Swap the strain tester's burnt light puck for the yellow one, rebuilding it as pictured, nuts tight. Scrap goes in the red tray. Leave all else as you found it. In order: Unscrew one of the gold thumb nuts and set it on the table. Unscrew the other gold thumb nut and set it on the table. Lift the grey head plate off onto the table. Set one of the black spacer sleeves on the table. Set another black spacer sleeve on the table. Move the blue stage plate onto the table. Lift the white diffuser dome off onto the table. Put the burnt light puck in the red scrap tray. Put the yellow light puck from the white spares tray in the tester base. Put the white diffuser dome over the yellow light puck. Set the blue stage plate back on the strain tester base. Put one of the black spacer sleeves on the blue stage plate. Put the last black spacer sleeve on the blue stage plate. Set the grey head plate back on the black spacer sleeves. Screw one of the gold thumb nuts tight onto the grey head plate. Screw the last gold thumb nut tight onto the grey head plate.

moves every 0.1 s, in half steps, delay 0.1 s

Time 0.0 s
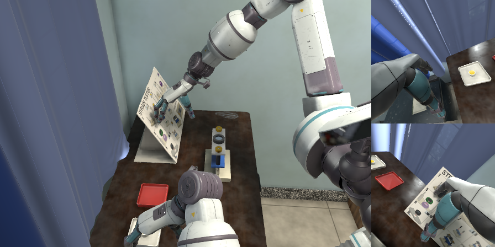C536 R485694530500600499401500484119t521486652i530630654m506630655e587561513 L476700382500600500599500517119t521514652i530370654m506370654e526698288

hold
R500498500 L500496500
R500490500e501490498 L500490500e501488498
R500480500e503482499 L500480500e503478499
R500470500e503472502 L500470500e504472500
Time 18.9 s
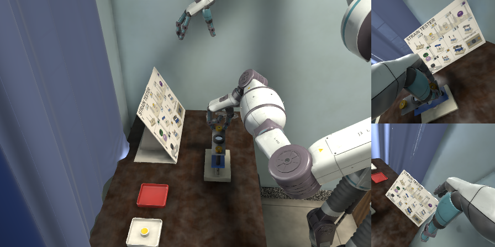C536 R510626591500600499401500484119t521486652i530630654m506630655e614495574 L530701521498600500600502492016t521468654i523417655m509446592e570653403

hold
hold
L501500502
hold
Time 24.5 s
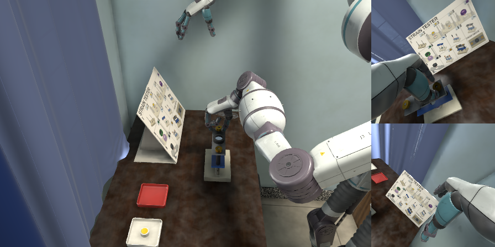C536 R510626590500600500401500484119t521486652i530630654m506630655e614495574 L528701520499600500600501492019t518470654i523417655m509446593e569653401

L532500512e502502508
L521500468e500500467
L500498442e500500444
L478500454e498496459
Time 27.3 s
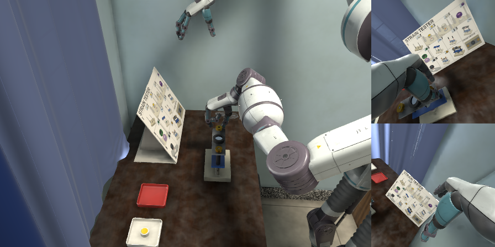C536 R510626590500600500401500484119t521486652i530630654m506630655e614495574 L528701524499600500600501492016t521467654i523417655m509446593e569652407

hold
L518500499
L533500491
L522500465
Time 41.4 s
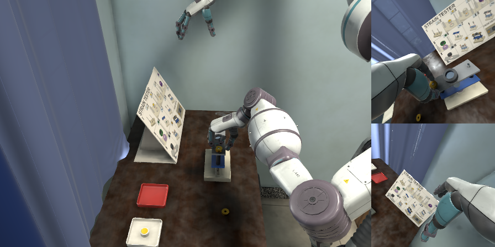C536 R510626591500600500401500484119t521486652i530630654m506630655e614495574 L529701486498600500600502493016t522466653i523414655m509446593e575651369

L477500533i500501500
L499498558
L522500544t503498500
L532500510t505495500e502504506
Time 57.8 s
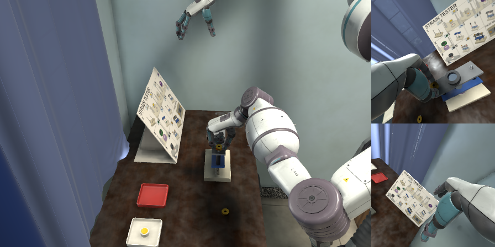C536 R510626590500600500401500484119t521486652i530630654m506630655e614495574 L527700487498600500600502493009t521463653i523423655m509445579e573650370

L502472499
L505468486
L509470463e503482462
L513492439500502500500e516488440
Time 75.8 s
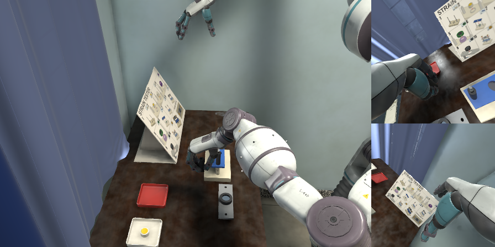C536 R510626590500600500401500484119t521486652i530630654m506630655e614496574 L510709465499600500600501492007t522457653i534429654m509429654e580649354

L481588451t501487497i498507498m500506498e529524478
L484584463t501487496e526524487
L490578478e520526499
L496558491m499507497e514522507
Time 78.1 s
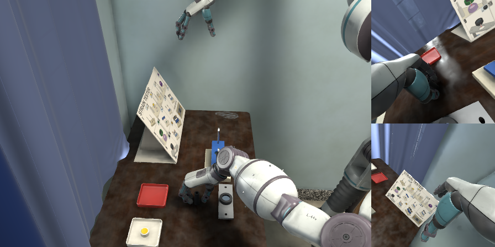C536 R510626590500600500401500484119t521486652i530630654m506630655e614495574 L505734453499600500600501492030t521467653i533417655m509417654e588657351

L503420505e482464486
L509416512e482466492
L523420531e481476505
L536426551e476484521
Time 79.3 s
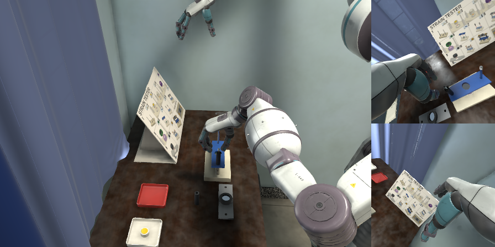C536 R510626590500600500401500484119t521486652i530630654m506630655e614495574 L526695482499600500600501492030t521467653i533418655m509417654e574649366

L512500515
L503500505
hold
hold
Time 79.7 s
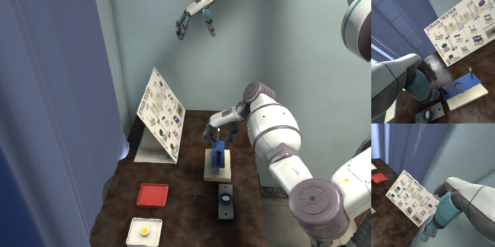C536 R510626590500600500401500484119t521486652i530630654m506630655e614495574 L529695487499600500600501492030t521467653i533418655m509417654e573650370

hold
L498516501
L496534501
L496554501e513518501
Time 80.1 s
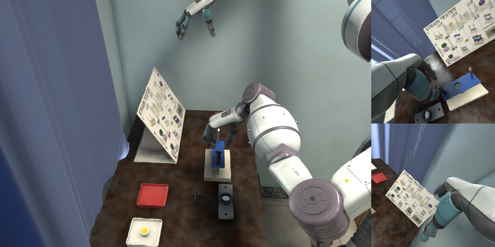C536 R510626590500600500401500484119t521486652i530630654m506630655e614495574 L528697487499600500600501492030t521467653i533418655m509417654e574650370

L498566501501500502500e515522500
L500572500e518526499
L502570499t500498500i500502500m500502500e519528501
L498550501t500495500i500505500m500505500e513518501
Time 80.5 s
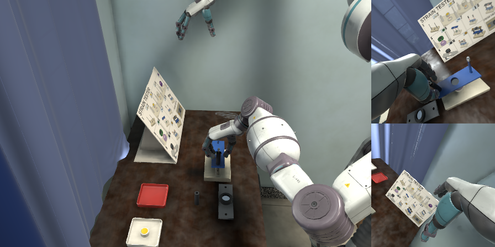C536 R510626590500600500401500484119t521486652i530630654m506630655e614496574 L528711487498600500600501492029t521467653i533418655m509417654e577655371

L500534500i500505500
L502520499t500496500i500505500m500505500
Lt500496500i500505500m500505500
Lt500496500i500505500m500505500
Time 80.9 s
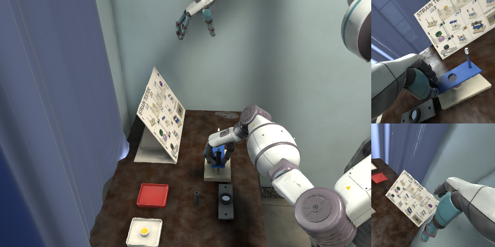C536 R510626590500600500401500484119t521486652i530630654m506630655e614495574 L528718487498600500600502492019t521462653i533423655m509423654e579659371

Lt500496500i500506500m500505500
Lt500496500i500506500m500505500
Lt500496500i500501500m500505500
Lt500497499i500502499m500501499
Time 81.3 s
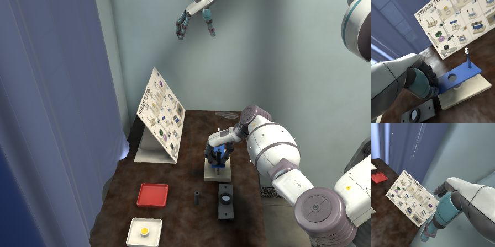C536 R510626590500600500401500484119t521486652i530630654m506630655e614495574 L528718487498600500600502492010t521458654i534429655m509428655e579659371

Lt501492497i499505498m500503498
L500498500t501490497i499506498m500504497
L500484500t501491497
L500464500t501491498i499506498m500505498
L500450500
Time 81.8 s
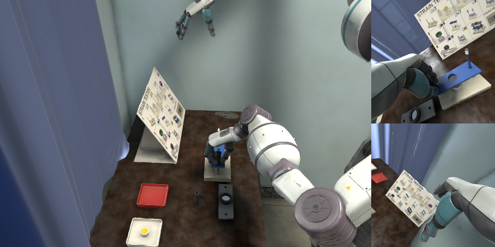C536 R510626590500600500401500484119t521486652i530630654m506630655e614495574 L528716487498600500600502492008t522457653i534429655m509428654e579658371

L500444500t501490497e483476498
L500442500e481472499
L500442500m499505498e484474500
L500442500t501490497i498506498m499506498e484476502
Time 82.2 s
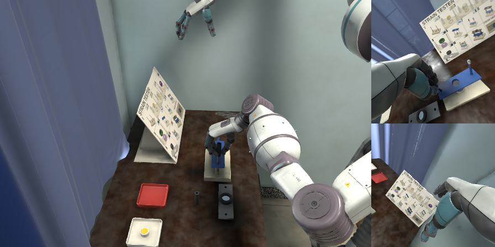C536 R510626590500600500401500484119t521486652i530630654m506630655e614495574 L528705487498600500600502492008t521457653i534429655m509428654e576654370

L497444497e484476500
L484452486t502489497i498507498
L468466471
L448492451
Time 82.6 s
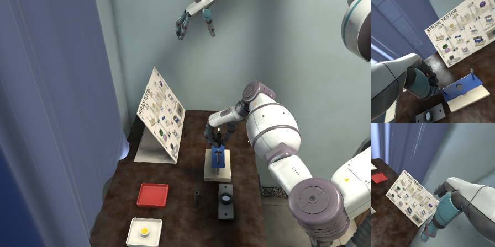C536 R510626590500600500401500484119t521486652i530630654m506630655e614495574 L527693486498600500600502492007t521456653i534429655m508429654e573649369

L437522440e511488454
L442558445t502487496i499508497m500506497e519502460
L452582457e524518473
L467598469e527532485
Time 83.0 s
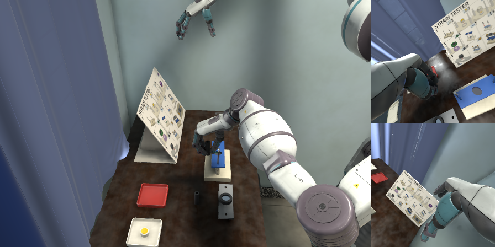C536 R510626590500600500401500484119t521486652i530630654m506630655e614495574 L515697475498600500600502492007t521456653i534430655m509429654e575646361

L476602477e525534493
L479604481e524534498
L479600481e523534502
L486592487e522534507
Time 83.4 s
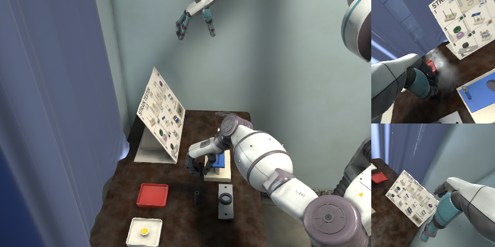C536 R510626590500600500401500484119t521486652i530630654m506630655e614495574 L508718469499600500600501492006t521456653i534431655m509429654e580653359

L492580494e519530510
L498560499e515522509
L502542499
L502522501
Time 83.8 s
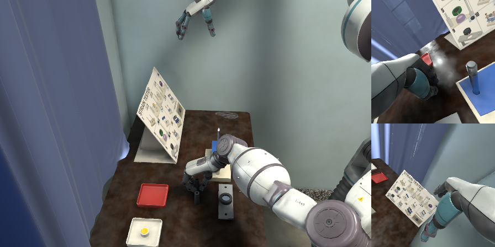C536 R510626590500600500401500484119t521486652i530630654m506630655e614495574 L506735467499600500600501492006t521456653i534431655m509429654e583659361

hold
hold
hold
hold
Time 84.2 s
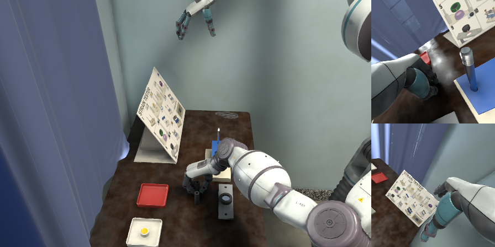C536 R510626590500600500401500484119t521486652i530630654m506630655e614495574 L507738467498600500600502492006t521456653i534431654m509429654e584660362

Lt503490497i498505498m500504498
L499500498t501497499i499502499m500501499
Lt500501500i500499500m500499500
hold
Li500499500m500499500
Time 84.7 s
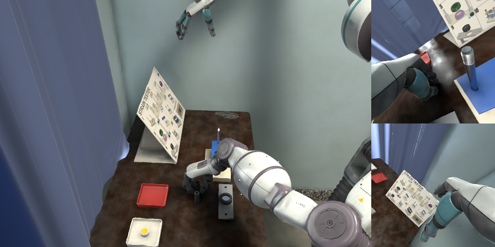C536 R510626590500600500401500484119t521486652i530630654m506630655e614495574 L507738467498600500600502492008t521458653i534430655m509428654e584660362

Lt500501500i500499500m500499500
Lt500503500i500497500m500497500
L501496502t500508500i500491500m500492500
L501484502t501510500i500488500m500489500
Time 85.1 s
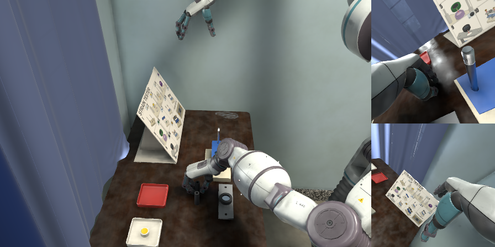C536 R510626590500600500401500484119t521486652i530630654m506630655e614495574 L506738467498600500600502492012t521459653i534428655m509427654e584660362

L500466500t501506500i500491500m500492500
L500446500e486476487
L500432500e482470486
L501422502i499500500e482468488
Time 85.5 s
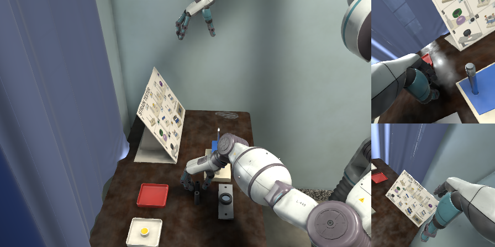C536 R510626590500600500401500484119t521486652i530630654m506630655e614495574 L506731467498600500600502492031t521468653i534417655m509417654e583658360

L503418505t500501500i499499500m500498500e481468490
L510414516t500505500i500495500m500495500e479468499
L517414527t500508500i500492500m500492500e475472508
L523414540t500511500i500490500m500490500e474474519
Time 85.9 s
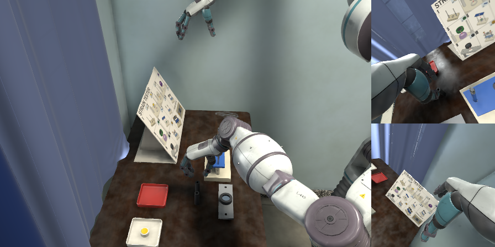C536 R510626590500600500401500484119t521486652i530630654m506630655e614495574 L507713468498600500600502492034t521469653i533415655m509415654e579651358

L529420548t500511500i500489500m500489500e473478532
L539440564t500512500i500489500m500489500e473488548
L549464576e477500562
L553486583e481512571
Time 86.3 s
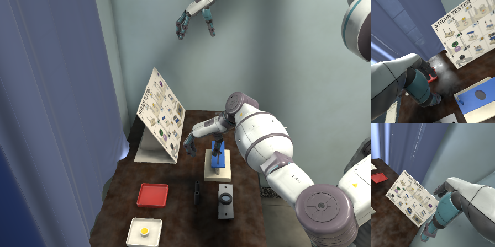C536 R510626590500600500401500484119t521486652i530630654m506630655e614495574 L514697479498600501600502492060t521482653i534402655m509402654e574646364

L551494584e486514574
L547500577e489514571
L539498564e493512562
L529500546e497508544
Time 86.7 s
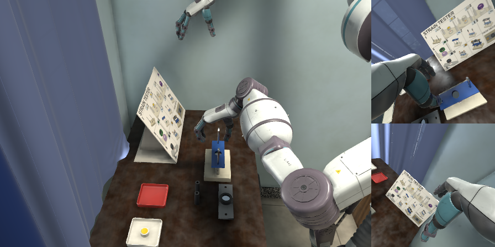C536 R510626590500600500401500484119t521486652i530630654m506630655e614495574 L524695496498600500600502492068t521487653i534398655m509398654e570649379

L520502530
L510500514
hold
L500500500
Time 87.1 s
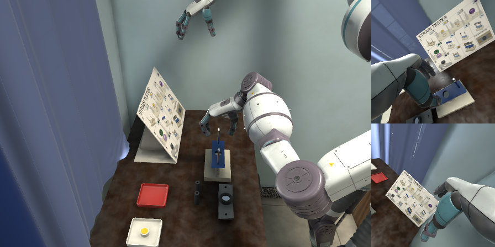C536 R510626590500600500401500484119t521486652i530630654m506630655e614495574 L529695504498600500600502492068t521487653i534398655m509398654e570651386

hold
hold
L500514500
L498530501
L498548501
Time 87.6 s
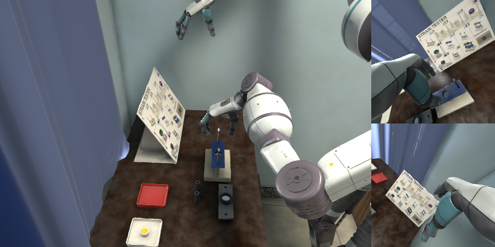C536 R510626590500600500401500484119t521486652i530630654m506630655e614495574 L529695504498600500600502492068t521487653i534398655m509398654e570651386

L498556501e512520499
L500568500e514522498
L502572499e516526500
L500568500e519526501
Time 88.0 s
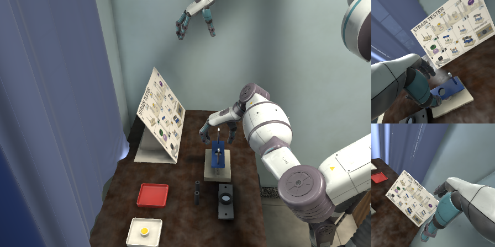C536 R510626590500600500401500484119t521486652i530630654m506630655e614495574 L529708504498600500600502492068t521487653i534398655m509398654e573656387

L500558500t500496500i500502500m500501500e517522502
L500544500t500493500i500505500m500505500e513514501
L502530499
L499516498500498500500t500495500i500505500m500505500
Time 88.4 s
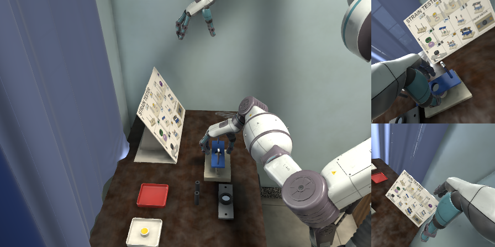C536 R510626590500600500401500484119t521486652i530630654m506630655e614495574 L529720504498600500600502492064t521484653i534400655m509399654e576660387

L500508500t500496500i500505500m500505500
Li500505500m500505500
Lt500497500i500505500m500505500
Lt500501500i500501500m500499500
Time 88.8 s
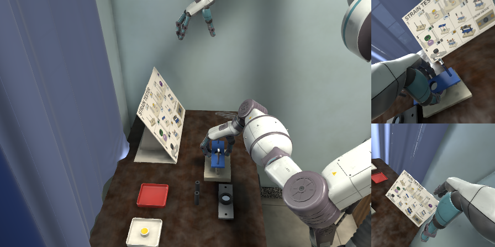C536 R510626590500600500401500484119t521486652i530630654m506630655e614495574 L529723504498600500600502493052t521479653i534406655m509406654e577661387

Lt500494499i500502499m500501499
Lt501487498i499505499m500504499
Lt501483498i499508499m500507499
L500496500t501485498m500507499
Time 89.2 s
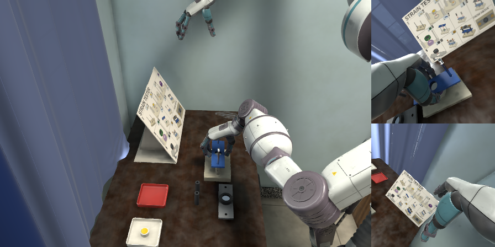C536 R510626590500600500401500484119t521486652i530630654m506630655e614495574 L529723504498600500600502493050t521477653i534407654m509406654e577661387

L500482500t501485498i499510499m500509498
L500466500
L500450500t501484498e486480495
L500444500e483476496
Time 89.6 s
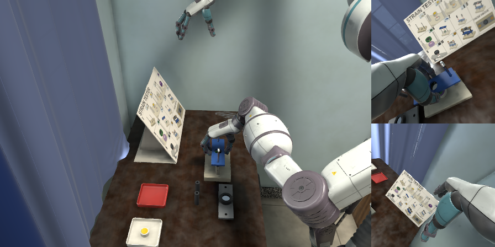C536 R510626590500600500401500484119t521486652i530630654m506630655e614495574 L529719504498600500600502493049t521477653i533408655m509407654e576660387

L500440500e483476496
L500442500e483478498
L500440500e484478500
L500440500e485476500
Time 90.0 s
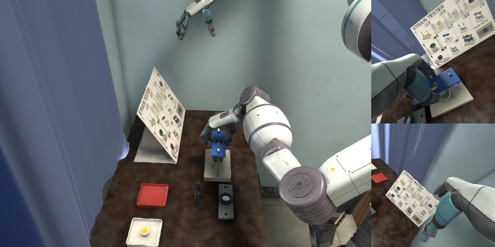C536 R510626590500600500401500484119t521486652i530630654m506630655e614495574 L529707504498600500600502493049t521477653i533408655m509408654e573655386

L501440496e485476498
L501444489
L503462464
L502480437
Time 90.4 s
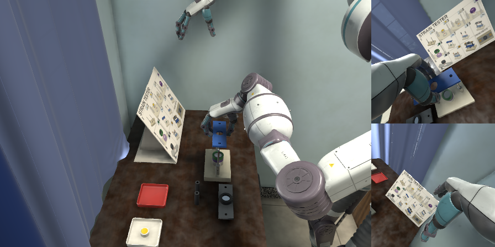C536 R510626590500600500401500484119t521486652i530630654m506630655e614495574 L529694503498600500600502493049t521477653i533408655m509408654e570651385

L504494412e517490413
L506502397500502500500e523488399
L507506391e532490393
L507512393e539494395
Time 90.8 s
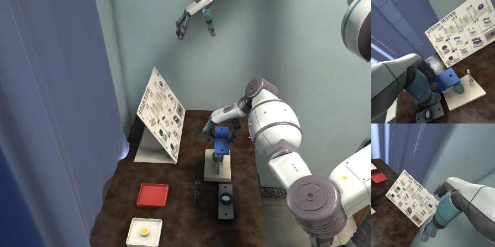C536 R510626590500600500401500484119t521486652i530630654m506630655e614495574 L530691485498600500600502492049t521477653i533408655m509408654e573649368

L504520396499500498500e546494399
L504538404e553498408
L505564422e552510429
L504586443e549520450
